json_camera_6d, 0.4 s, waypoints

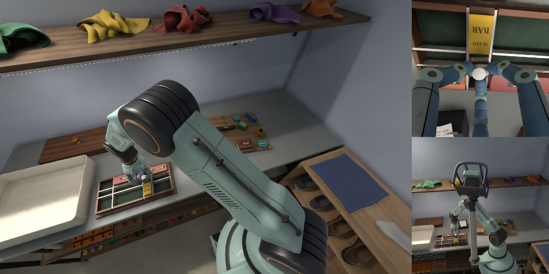R -298 188 700, 1 66 75, -99 -9 10, 19, tips 0 -20 147, 16 10 147, -12 8 145. Base. Head -19 53. Camera 765, 0 -61 -80
{"arm": {"position": [-0.298, 0.188, 0.700], "rotation": [-0.134, 0.742, -0.657, -0.991, -0.094, 0.097], "gripper": 0.019, "thumb": [0.000, -0.020, 0.147], "index": [0.016, 0.010, 0.147], "middle": [-0.012, 0.008, 0.145]}, "base": [0.000, 0.000, 0.000], "head": [-0.323, 0.921]}

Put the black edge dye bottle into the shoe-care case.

{"arm": {"position": [-0.299, 0.187, 0.701], "rotation": [-0.177, 0.722, -0.669, -0.984, -0.125, 0.126], "gripper": 0.004, "thumb": [0.000, -0.007, 0.141], "index": [-0.001, 0.000, 0.137], "middle": [-0.001, 0.000, 0.139]}, "base": [0.000, 0.000, 0.000], "head": [-0.323, 0.921]}
